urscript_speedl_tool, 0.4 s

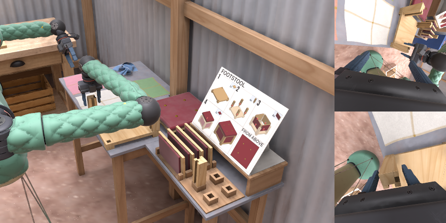R -380 976 1651, 0 100 1, 89 0 45, 63. L -503 852 1862, 43 76 -49, 37 -64 -67, 110. Base. Camera 1103, 0 53 85, 100 -1 0

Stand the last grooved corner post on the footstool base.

speedl(in_tool([-0.003, 0.003, -0.120, 0.00, 0.00, 0.00]), a=5) # right
rq_move(110) # right
speedl(in_tool([0.000, 0.000, 0.000, 0.00, 0.00, 0.00]), a=5) # left
rq_move(0) # left
set_base([0.000, 0.000, 0.000])
